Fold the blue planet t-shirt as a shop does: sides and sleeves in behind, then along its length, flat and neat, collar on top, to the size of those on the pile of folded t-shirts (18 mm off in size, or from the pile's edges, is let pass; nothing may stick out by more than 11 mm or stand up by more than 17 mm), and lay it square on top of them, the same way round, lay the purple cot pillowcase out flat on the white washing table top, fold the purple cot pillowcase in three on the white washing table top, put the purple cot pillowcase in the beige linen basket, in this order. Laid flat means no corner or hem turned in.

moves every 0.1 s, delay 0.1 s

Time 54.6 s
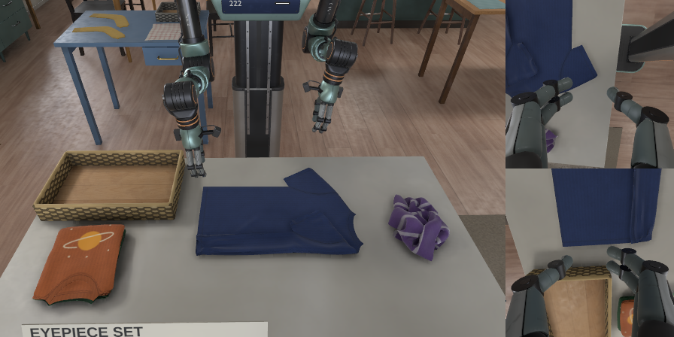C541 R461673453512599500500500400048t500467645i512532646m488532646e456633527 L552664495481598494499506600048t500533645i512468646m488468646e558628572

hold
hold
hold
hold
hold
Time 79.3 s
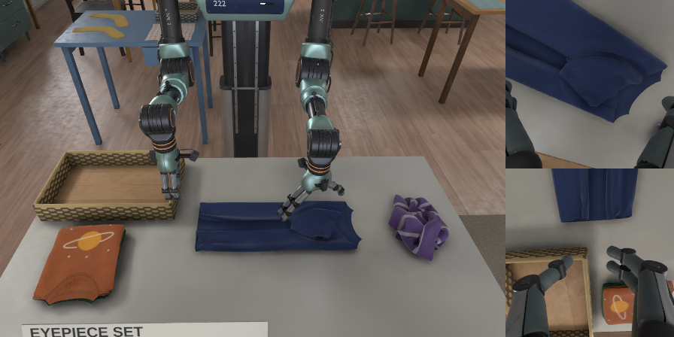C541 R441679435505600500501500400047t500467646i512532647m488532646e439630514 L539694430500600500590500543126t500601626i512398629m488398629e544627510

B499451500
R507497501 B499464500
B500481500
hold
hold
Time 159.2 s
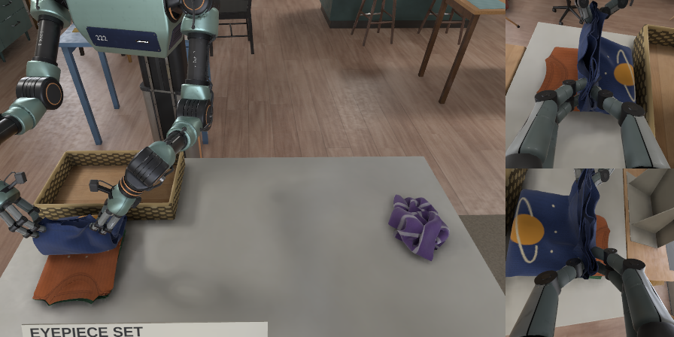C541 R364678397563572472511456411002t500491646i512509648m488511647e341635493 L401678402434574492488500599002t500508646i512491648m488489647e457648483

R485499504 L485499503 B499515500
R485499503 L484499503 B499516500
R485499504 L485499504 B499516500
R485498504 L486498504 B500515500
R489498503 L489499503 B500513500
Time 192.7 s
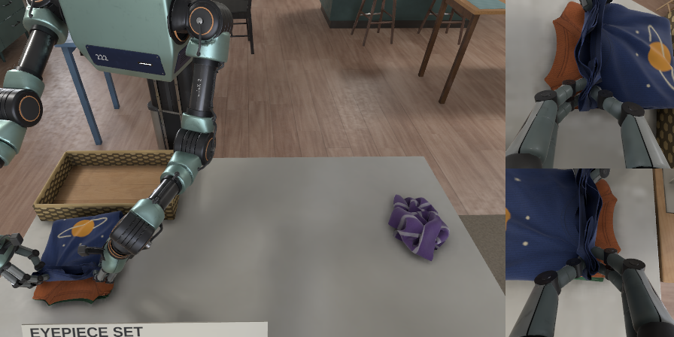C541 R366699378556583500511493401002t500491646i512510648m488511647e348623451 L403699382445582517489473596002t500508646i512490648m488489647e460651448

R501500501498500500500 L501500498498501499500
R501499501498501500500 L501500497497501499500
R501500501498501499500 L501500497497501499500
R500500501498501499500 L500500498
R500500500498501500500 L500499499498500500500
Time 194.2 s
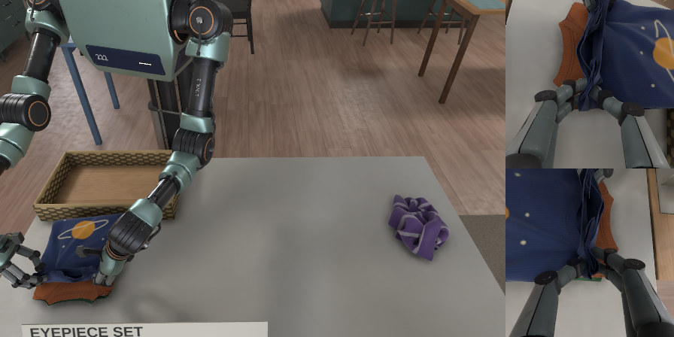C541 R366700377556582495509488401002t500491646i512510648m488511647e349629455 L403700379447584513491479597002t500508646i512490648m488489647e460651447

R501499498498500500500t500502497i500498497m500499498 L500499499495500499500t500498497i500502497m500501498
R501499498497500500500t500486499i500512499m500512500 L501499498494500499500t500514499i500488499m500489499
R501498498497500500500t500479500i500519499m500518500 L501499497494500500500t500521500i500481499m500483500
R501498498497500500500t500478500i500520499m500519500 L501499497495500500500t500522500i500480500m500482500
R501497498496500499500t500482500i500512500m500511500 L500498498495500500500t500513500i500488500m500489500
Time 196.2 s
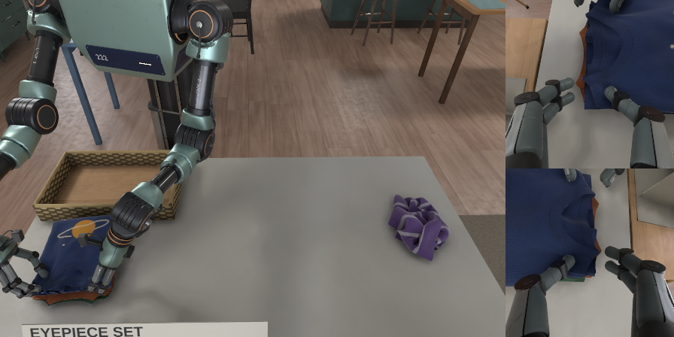C541 R367698372558579480509470405042t500470646i512529646m488530646e350634460 L404698374450585483491514599042t500530646i512470647m488471647e458655459

hold
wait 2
Rt500499499
R501499501
R501500500
Rt500499500
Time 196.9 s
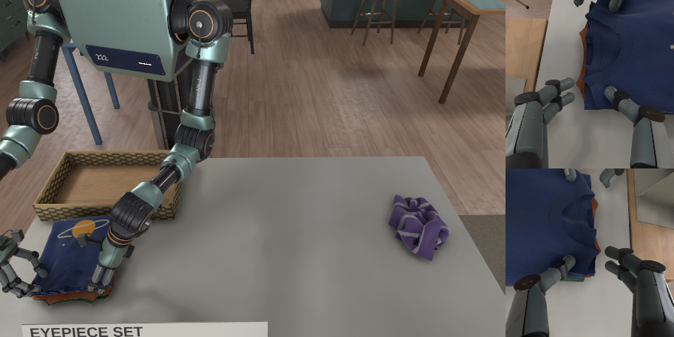C541 R367698372558579480509469405042t500470645i512529646m488530646e350635460 L404698374450585483491514599042t500530646i512470647m488471647e458655459

hold
R500498501t500500501
hold
R500499501
L500500501
R500500501 L500501500
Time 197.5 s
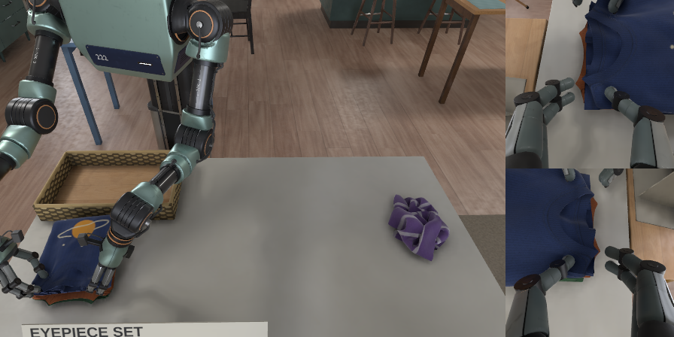C541 R367698372558579480509469405043t500470646i512529646m488530646e350634460 L404698374450585483491514599042t500530646i512470647m488471647e458655459

L500502500
R500500502 L500502500
R501500501 L501502501
R501501501 L501501500
L501501500
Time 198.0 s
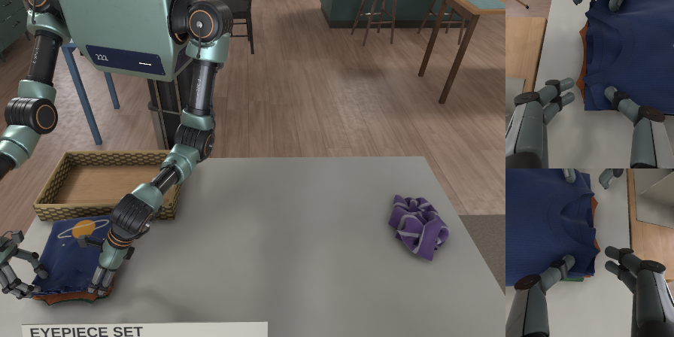C541 R366698372558579480509469405043t500470646i512529646m488530646e350634459 L404699374450585483491514599042t500530646i512470647m488471647e458655459

R500500500 L500501499
R500500499 L500500498
R501499498 L501499497
R501499497 L501499495
R501499496t500500499 L501500495t500500499
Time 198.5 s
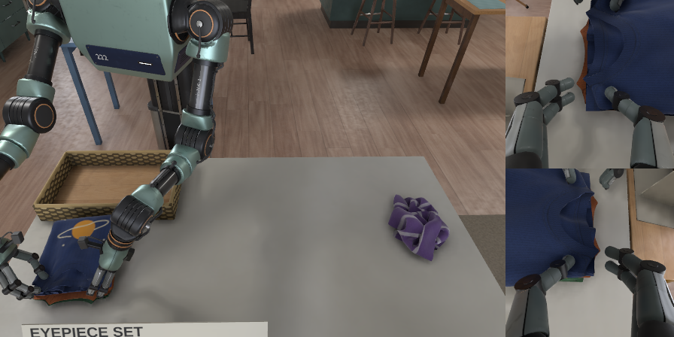C541 R367699371558579480509470405043t500470646i512529646m488530646e349632458 L404700373450585483491514599043t500530646i512470647m488471647e459655458

R501500496 L501500494
R501499497 L501500495
R501499497 L501499495t500499500
Rt500501500 L501499497
R501499499 Lt500498500
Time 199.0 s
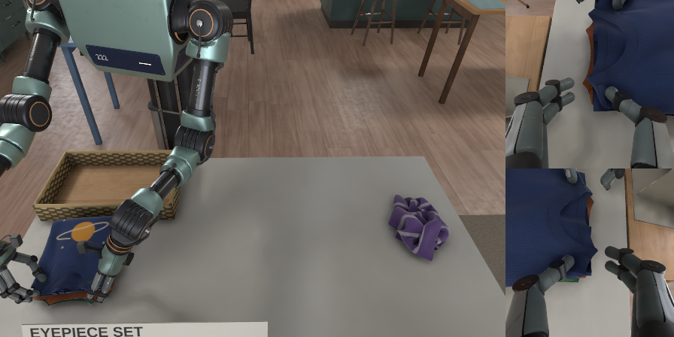C541 R367699369558579480509469405043t500469645i512529646m488530646e349629455 L404700370450585483491514599043t500531645i512470647m488471647e459654455

hold
Rt500501501
hold
R500498502t500502501 L500498501
R500497502 L500497501t500499500
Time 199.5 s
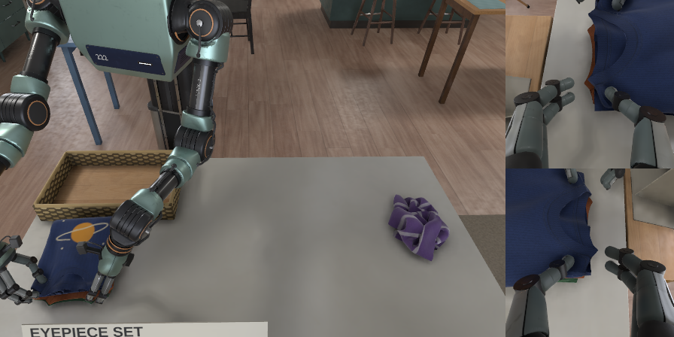C541 R367699368558579480509469405043t500469646i512529646m488530646e349628455 L404700370450585483491514599042t500530645i512470647m488471647e459654455

R500495501499500499500 L500495500
R501494501 L500494501
R500493502498500500500 L500493501
R500492502t500500499 L501493502
R500491503t500499499 L501492501t500501500
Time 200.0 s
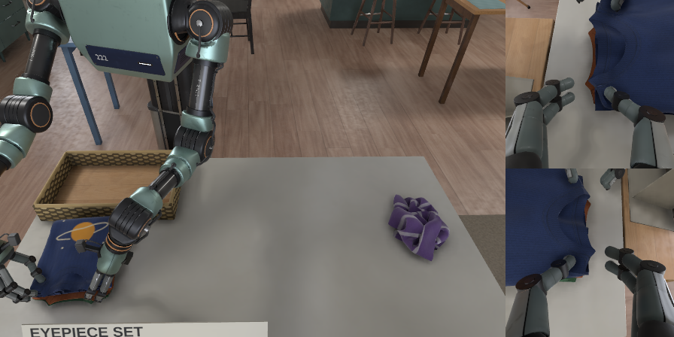C541 R367697368558579478509468406042t500471646i512529646m488530646e349630456 L404698370450585483491514599042t500530645i512470647m488471647e459654455

R500490502499500500500 L501491501
R500491502498500500500t500499500 L501491500
R500490502498500499500 L501490501
R500489502498500499500 L501489501
R499489502 L502489502500501501500
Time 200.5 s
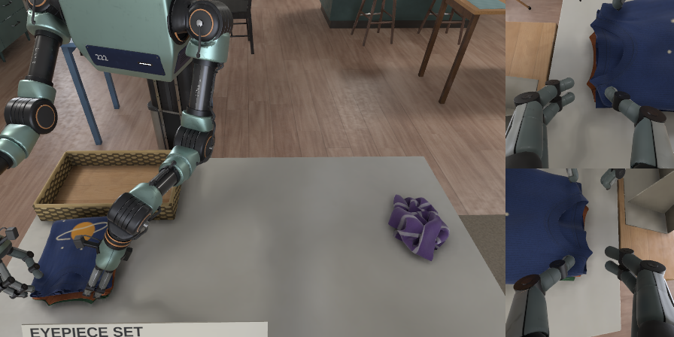C541 R367692368558578477509465407043t500470645i512529646m488530646e350634459 L405693369450585483491514599043t500530645i512470647m488471647e459654455

R497489503500499498500 L504488503500502502500
R493487505501499496500 L507487506500502504500
R488485508501498495500 L511486510500503506500
R484485513502498494500 L515485514499503506500
R481486516502498494500 L518484518499503506500
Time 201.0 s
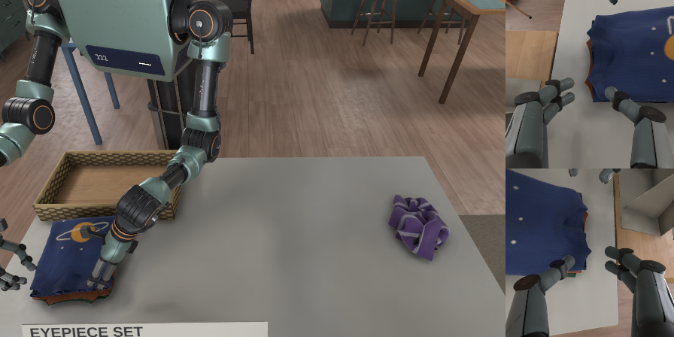C541 R364687370562575478508465407043t500470645i512529646m488530646e348634460 L407688372445582485493513599043t500530645i512470647m488471647e463655455

R479486519502498494500 L520485522500503506500
R479488520502497494500 L521487523500503507500
R479491520503497494500 L520490523500504507500
R482495520503498494500 L518493523500503507500
R483497521502498493500 L517496523499502507500
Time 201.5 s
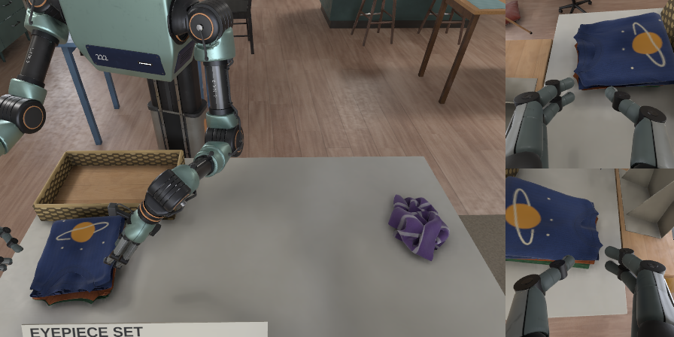C541 R353681380571569484509469405043t500470645i512529646m488530646e339635464 L418681383435575488497514599043t500530645i512470647m488471647e480657462

R485499522502498493500 L515497523499502507500
R486499523502498493500 L513497524499502507500
R487500523502498493500 L513498524499501506500
R488500524502497493500 L512499525499501506500
R489500523502497493500 L511498524499501506500
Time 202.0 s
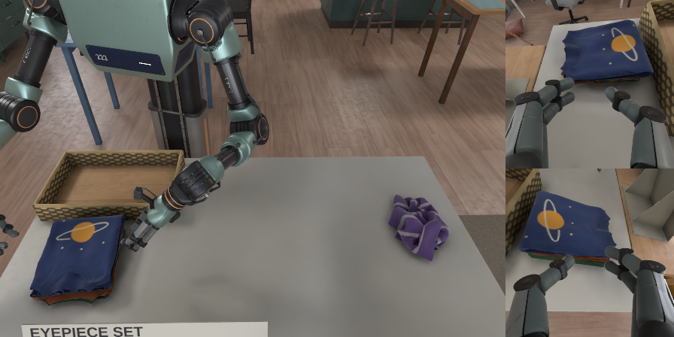C541 R345680391579560489508471405043t500470645i512529646m488530646e332637470 L425680395427567488498515599043t500530645i512470647m488471647e498655472

R490499523502498494500 L510499523499501506500
R491500523502498494500 L510499523499501506500
R492500522502499495500 L509499522499501505500
R493499521502499495500 L509499521499501504500
R494499519502499496500 L507500518499501504500
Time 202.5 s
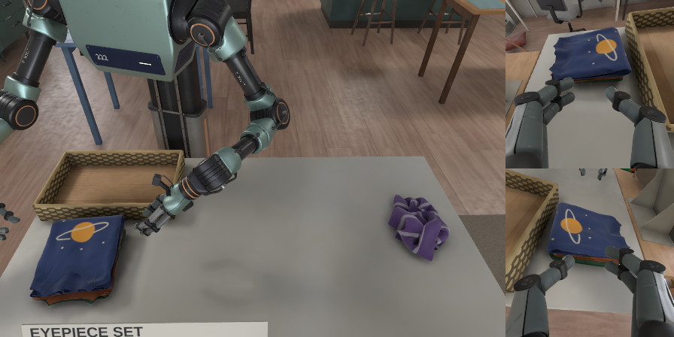C541 R341680402585552493508473404043t500470645i512529646m488530646e327640476 L430679406421560488498517599043t500530645i512470647m488471647e513649482

R495499514501498497500 L505500514
R497500507500499498500 L502500507500500502500
L501499502
hold
L500499501
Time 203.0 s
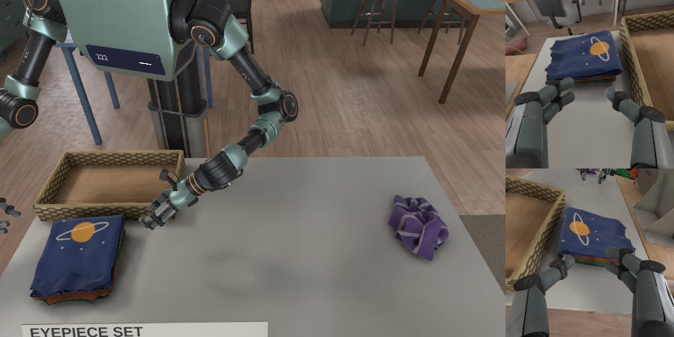C541 R339680406587548495509474404043t500470645i512529646m488530646e325641479 L431679410418557488498517598043t500530645i512470647m488471647e519645486

hold
hold
Rt500507502i500496502m500496502
R501499501t500530502i500492506m500491506
Rt500550496i500488509m500487508
Rt500559485i500481506m500481506
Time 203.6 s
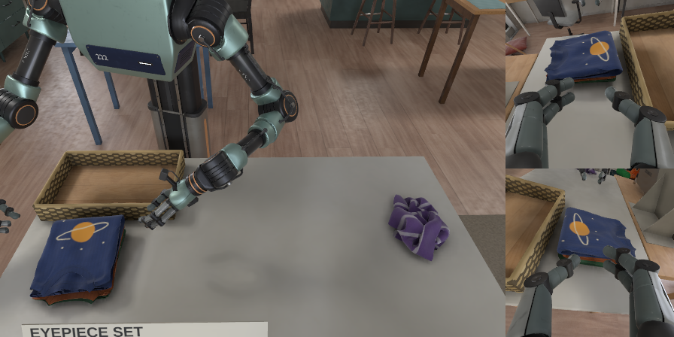C541 R339680406587548495509474404024t500485648i512526651m488526651e325641479 L431679410418556488498517598043t500530645i512470647m488471647e519645486

Rt500544483i500487503m500487503
Ri500492500
Ri500493499m500493500
Rt500516490i500493499
R500499501501500500500t500514490i500493500m500492500
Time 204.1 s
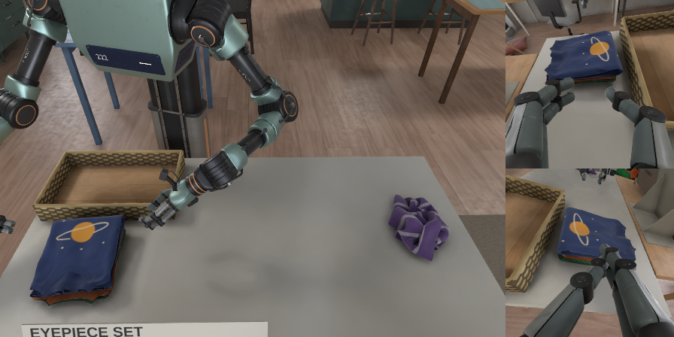C541 R339680406587548495509474404000t500521644i512523657m488524657e325641479 L431679410418556488498517598043t500530645i512470647m488471647e519645486

R503499502504501500500t500513490m500493500
R506498502507503500500t500512491m500491499
R509498503510504499500t500513490i500492499m500488499
R509498502511504499500t500516488i500492499m500486498
R510498503512504499500t500516487i500491499
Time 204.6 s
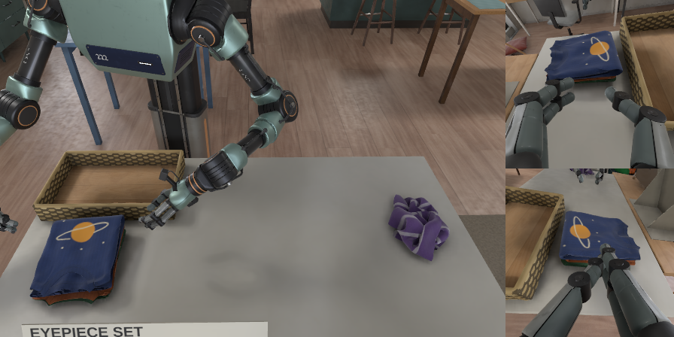C541 R342680407588548497505485401000t500519645i512523658m488522658e326641479 L431679410418556488498517598043t500530645i512470647m488471647e519645486

R511498503512504499500i500492499m500489499
R512498503513504499500t500516486m500491499
R512498503514505499500i500493499
R512498503515505499500t500518485m500490499
R513499504516505499500t500521482
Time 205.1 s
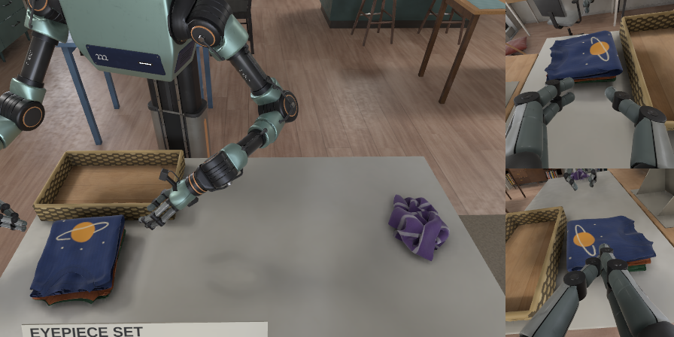C541 R347680408588547501497508400000t500518644i512522658m488521658e329643479 L431679410418556488498517598043t500530645i512470647m488471647e519645486

R515499504516506499500t500518484i500494499m500491499
R515499504517506499500t500517485i500495500
R516498505517506499500t500518483m500491499
R516498505518506499500t500519482
R516500505518506499500t500520481m500492499
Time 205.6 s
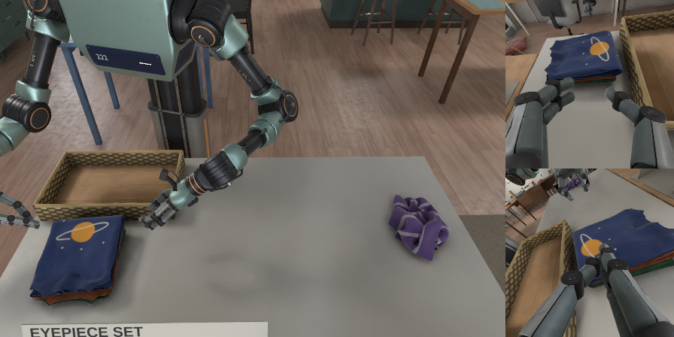C541 R355679410589545505487537408000t500518643i512522658m488521658e333645479 L431679410418556488498517598043t500530645i512470647m488471647e519645486

R516500505519506499500t500516485
R518499505519507499500t500516484i500496500
R518499506519507499500t500516485
R519500506518506498500t500516484m500493499
R520500507517505497500t500516484
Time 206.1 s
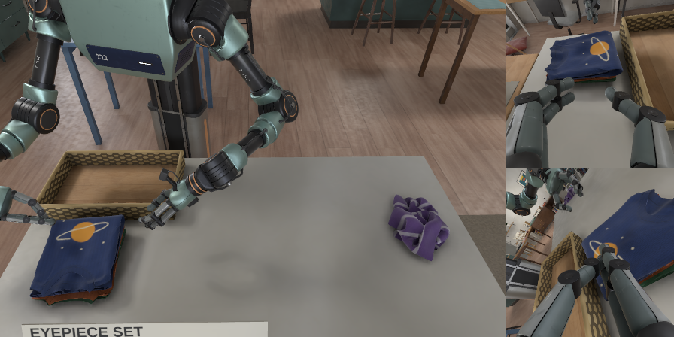C541 R364679412591540509479565427000t500518642i512522658m488521658e338647480 L431679410418556488498517598043t500530645i512470647m488471647e519645486

R522501508516505497500i500497500
R523502509517505498500
R524502509517505498500t500520481
R524502509517505498500t500518483
R523503509517506497500
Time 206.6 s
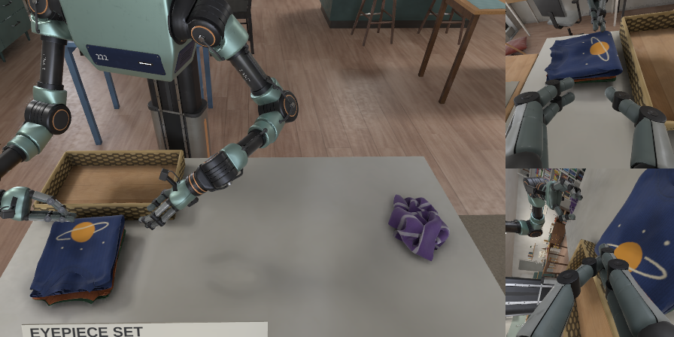C541 R375680416594533512477585452000t500517641i512522658m488520657e345650483 L431679410418556488498517598043t500530645i512470647m488471647e519645486

R522503509517506497500t500517483
R520503508517505497500
R520504508517505498500
R517504507517505498500
R515503506516505498500t500517484
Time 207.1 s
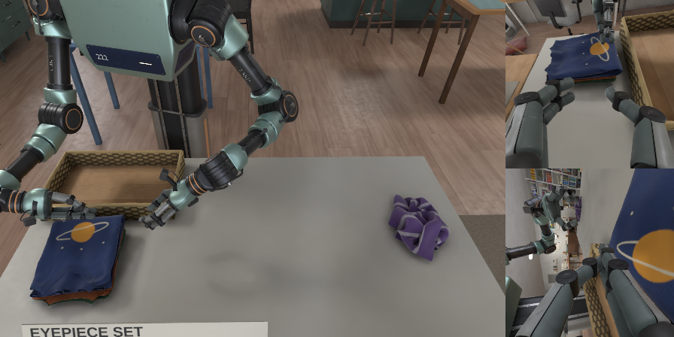C541 R386682419596525512477596482000t500517641i512522658m488520657e352653487 L431679410418556488498517598043t500530645i512470647m488471647e519645486

R513503505512504497500t500520481
R511503505507502498500t500517484
R509503504503501498500
R509502503
R509503504500500498500
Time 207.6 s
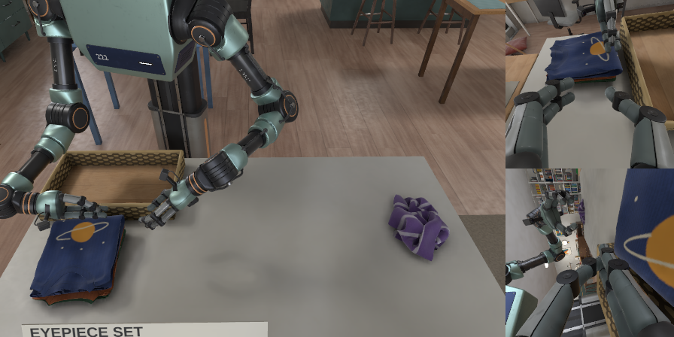C541 R392684421598519511481598499000t500517641i512521658m488519657e356654489 L431679410418556488498517598043t500530645i512470647m488471647e519645486

R508503504500500498500
R507504503500500498500
R506503503500500498500
R506503503
R505503503500500498500t500518483
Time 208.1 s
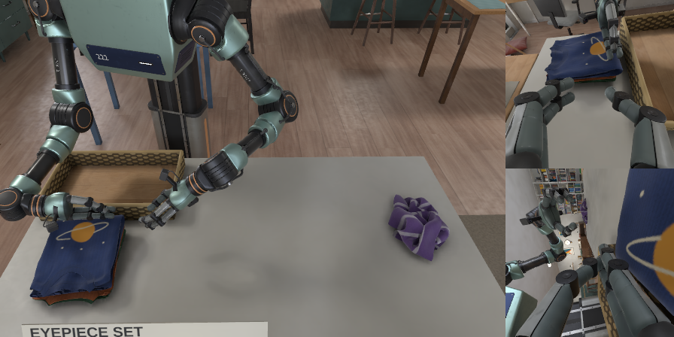C541 R396686422598516511484599499000t500517641i512521658m488520657e358655490 L431679410418556488498517598043t500530645i512470647m488471647e519645486

R504502502
R504502502500500499500
R503502502500500499500t500517485
R502503502500500498500
R501502501
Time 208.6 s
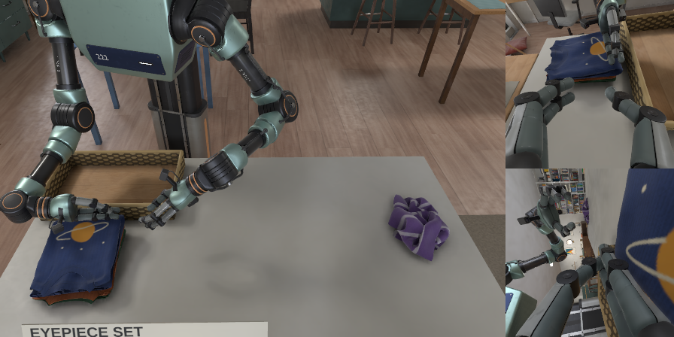C541 R399688423598514511486599499000t500517641i512521658m488519657e360655490 L431679410418556488498517598043t500530645i512470647m488471647e519645486

R501502501t500518483
R501502501500500499500t500517484
Rt500518483
Rt500517485
R499500501t500517484
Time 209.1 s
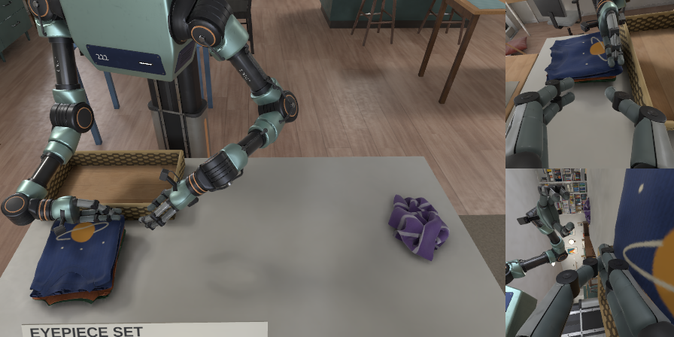C541 R399689423599512511488599499000t500517641i512522658m488519657e359654489 L431679410418556488498517598043t500530645i512470647m488471647e519645486

Rt500517485
Rt500520482
Rt500518484
Rt500517484
R500500501t500518483
R500502502t500519482
R500504502t500516485
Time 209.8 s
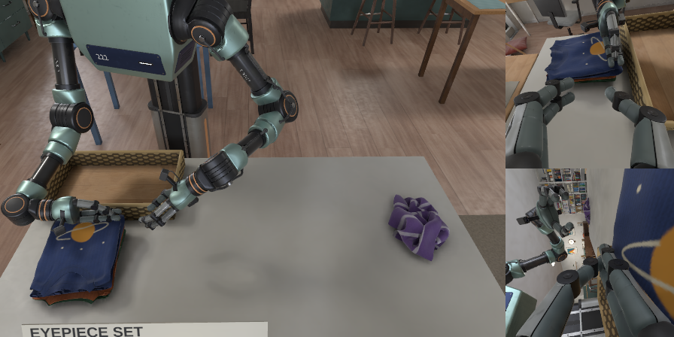C541 R399689423599512511488599499000t500518641i512522658m488520657e359654489 L431679410418556488498517598043t500530645i512470647m488471647e519645486

R499506501t500517484
R499507501t500518485i500495500m500493499
R499507501t500521484
R500507501t500519487i500494499m500492499
R500507501t500521485i500495500m500491499
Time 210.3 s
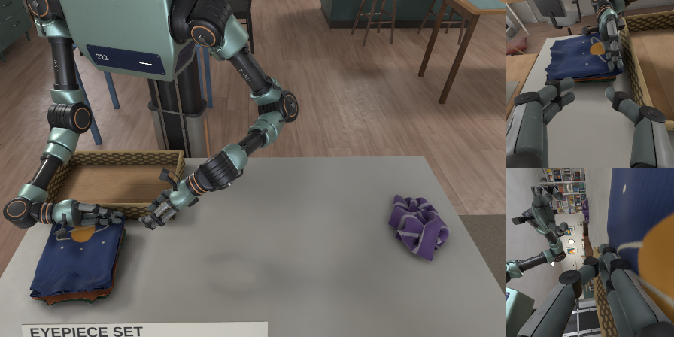C541 R399693423599512511488599499000t500519641i512522658m488521658e358654488 L431679410418556488498517598043t500530645i512470647m488471647e519645486

R500507501t500517488i500496500
R500506501t500518487i500494500m500489498
Rt500516489i500490499
R500501501i500487498m500486498
Rt500520485i500486498m500489498
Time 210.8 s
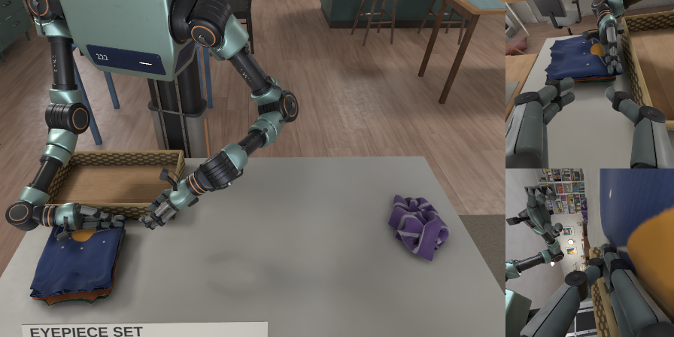C541 R399696423599512511488599499000t500522642i512524658m488521657e358653486 L431679410418556488498517598043t500530645i512470647m488471647e519645486

Rt500519486i500485498m500487498
Rt500518487i500480496m500480496
Rt500518487i500479496m500478495
Rt500518487i500480496m500478495
Rt500518487i500480495m500478494
R500500501t500517488i500479495m500477493
